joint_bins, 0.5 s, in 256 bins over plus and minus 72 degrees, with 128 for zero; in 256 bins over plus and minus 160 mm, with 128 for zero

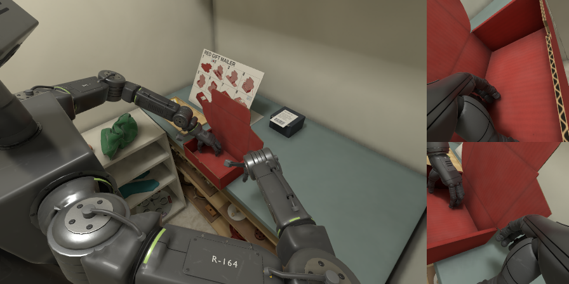R joints 75 59 -93 115 62 -40 37, 488 -147 907, -6 16 -98, 85 52 4, 62, tips 13 2 104, 17 77 105, 4 76 105, -11 76 102, -23 77 91. L joints 71 40 -104 91 75 -28 -2, 514 91 795, 0 -1 -100, -53 85 -1, 64, tips 13 -2 105, 18 -77 105, 3 -81 105, -11 -77 102, -23 -77 91. Torso joints 730. Base. Camera 124 -425 1488, 45 55 -70, 74 -67 -6

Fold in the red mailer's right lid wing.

122 133 130 121 133 143 151 194 128 128 128 128 128 128 128 128 128 128 128 128 128 128 128 128 128 128 128 128 128 128 154 127 128 128 128 128 128 128 131 129 128 128 128 128 128 128 129 128 128 128
